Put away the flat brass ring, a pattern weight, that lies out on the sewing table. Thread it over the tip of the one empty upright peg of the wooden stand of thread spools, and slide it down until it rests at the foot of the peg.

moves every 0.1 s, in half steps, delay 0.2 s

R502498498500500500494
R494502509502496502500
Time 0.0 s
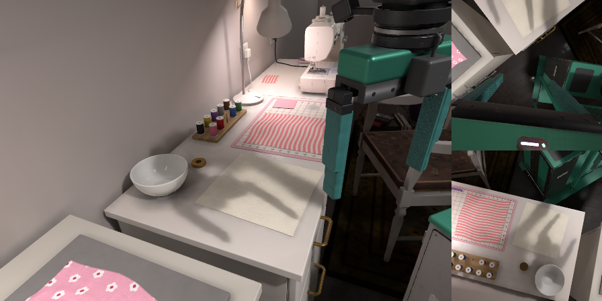C531 R545564330500600500594500534128e638458354

R481504526505490503489
R466510546505484505500
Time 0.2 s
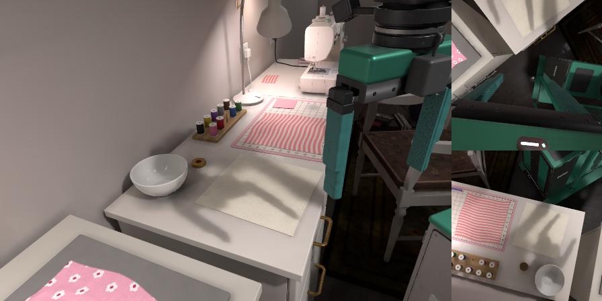C531 R545564330500600500594500534127e638458354

R454512564505482505494
R446516578507482505500
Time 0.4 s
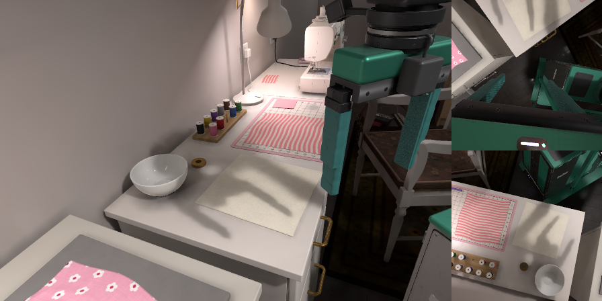C531 R542565333499600501592501538117e637458354

R440518588507484507495
R435520591507484507500
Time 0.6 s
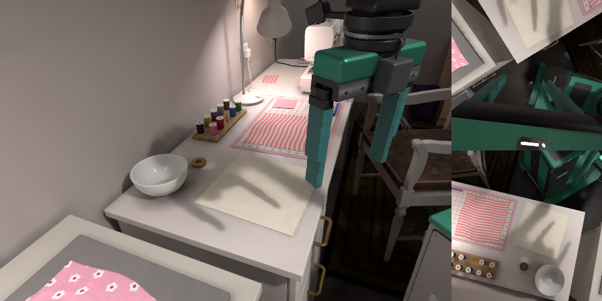C531 R537566341497600503590502544111e635459354

R435522593507482507494
R435524591507482507500
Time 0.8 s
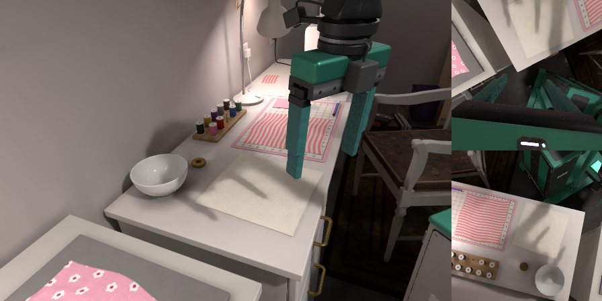C531 R530568350494600505587502550106e631460355

R435522593506484507494
R433524595506484507500
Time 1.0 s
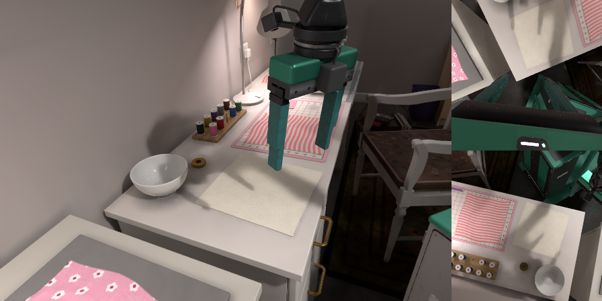C531 R524571360492599507583503555100e626462355

R437526590507484507495e433532522
R433528591507482507500e429536522
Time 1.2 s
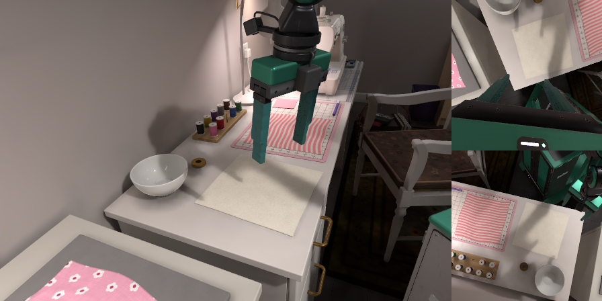C531 R517574370490599508580503560094e621464357

R433528591507482507494
R435530593507484507500
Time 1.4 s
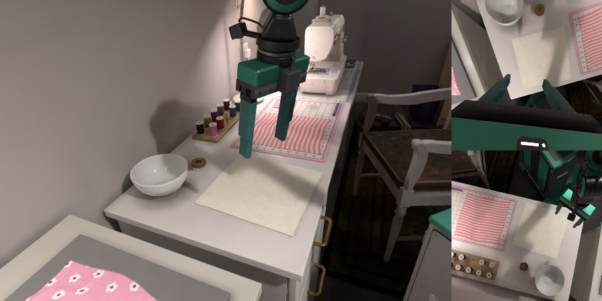C531 R510577380487599510576503565089e616466359

R436534586507484507495
R434536589506482507500
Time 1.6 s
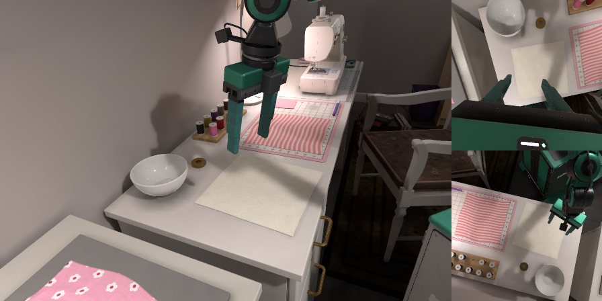C531 R503580389485598511571503570083e609469360

R434538587506482507494
R436542586507484507500
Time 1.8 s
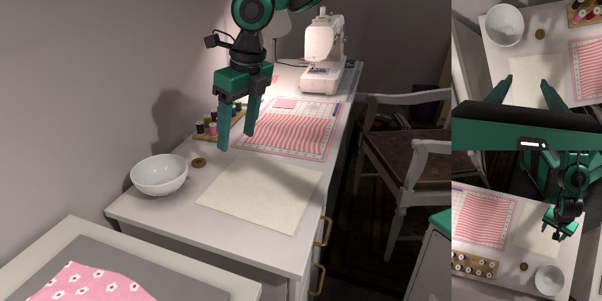C531 R496583399482598512567503574078e603473363

R435546582507484507500
R437550580507482507500
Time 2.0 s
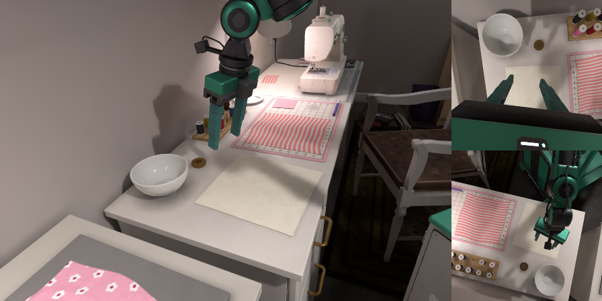C531 R489587408480597512562503578072e597478367

R440554577506482507500
R442560569506484507500
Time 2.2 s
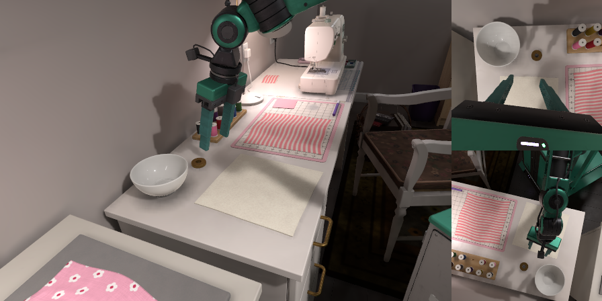C531 R482593417477596513557502582072e591484371

R449562559506484507500
R455558542506484507500
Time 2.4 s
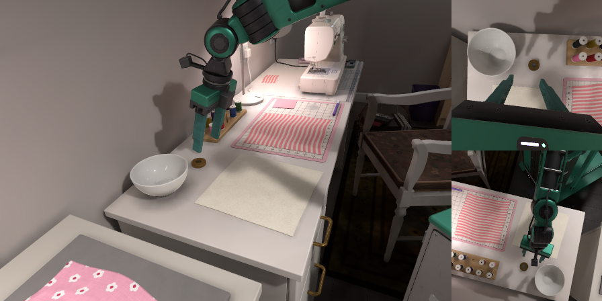C531 R476599425475596514552502586072e585490376

R468550533505488505500
R479538517505492503500
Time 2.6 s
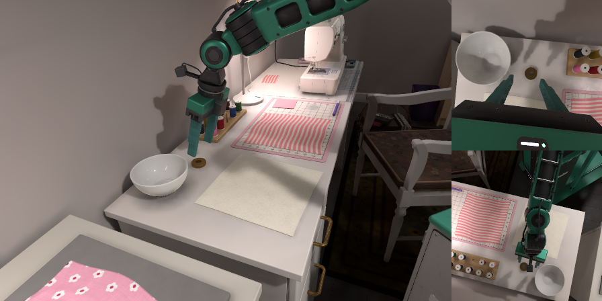C531 R470605431472595514547501589072e580496380

R489524508503496504500
R496512501
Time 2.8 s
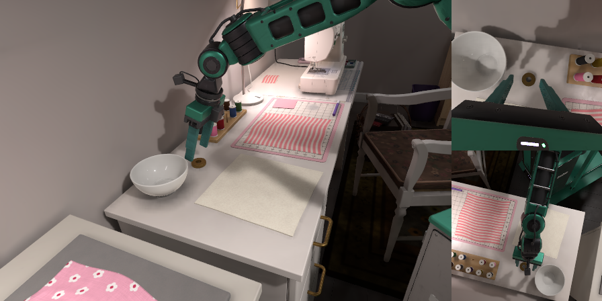C531 R467611434470594514543500590072e577501383

hold
hold
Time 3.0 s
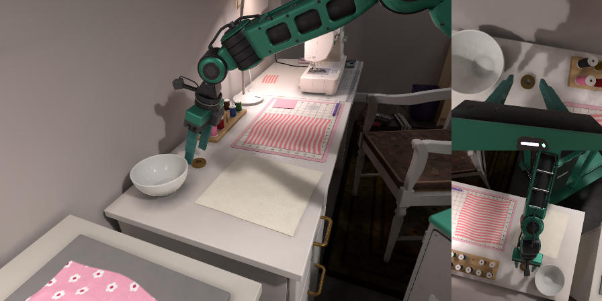C531 R466613434469594514542500591072e575503384

hold
hold
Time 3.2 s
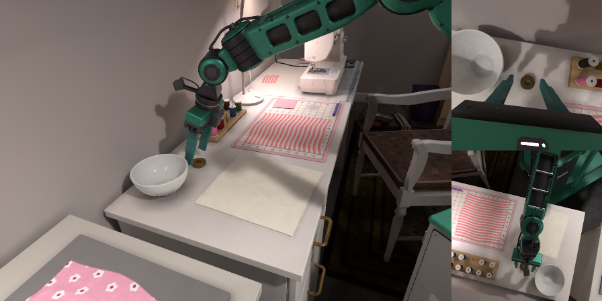C531 R466613435469594514542500591072e575504384

hold
hold
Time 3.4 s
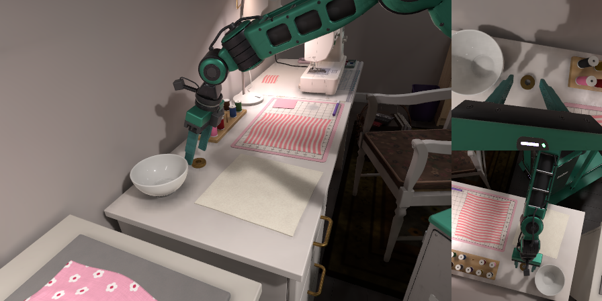C531 R466613435469594514542500591072e575504384

R501496496
hold
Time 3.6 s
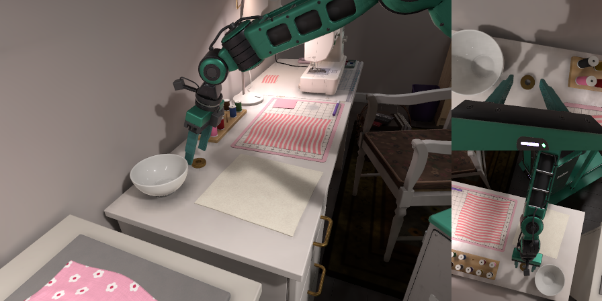C531 R466613435469594514542500591072e575504384

R501496496
hold
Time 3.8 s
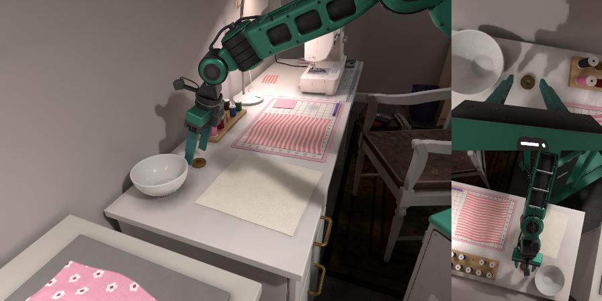C531 R466613434469594514542500591072e575503384

hold
R502500500
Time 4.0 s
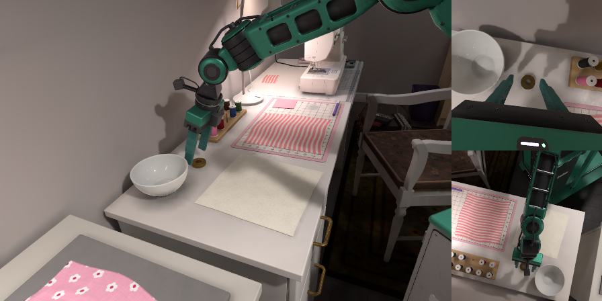C531 R466613434469594514542500591072e575503383

R501508504
R502520508
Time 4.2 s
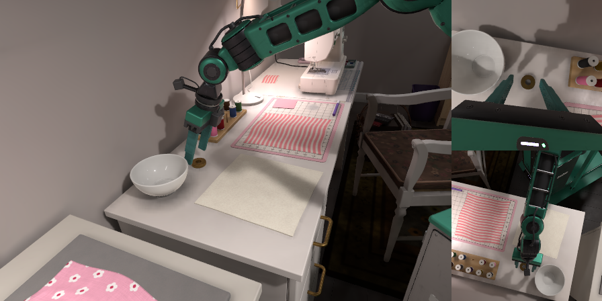C531 R466613434469594514542500591072e575503383

R501528506
R502528500
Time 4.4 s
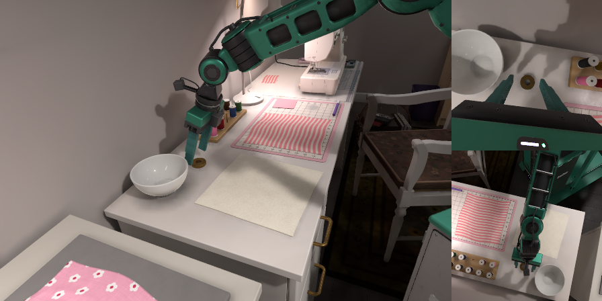C531 R466614435469594514542500591072e575504384

R500522498
R500512498
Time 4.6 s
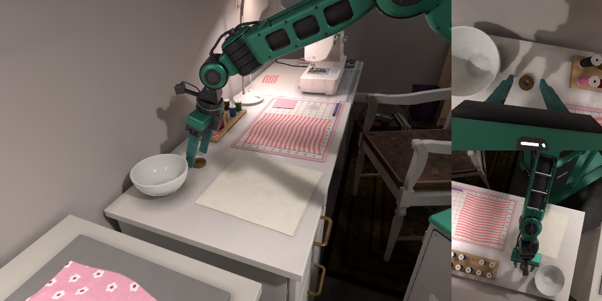C531 R466617436469594514542500591072e574505385

hold
hold
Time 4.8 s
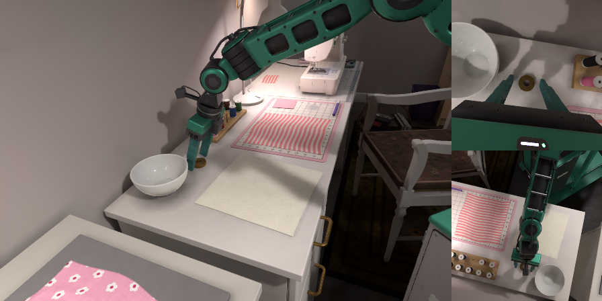C531 R466619436469594514542500591072e573506385

R502498498500500500460
R502498498500500500460
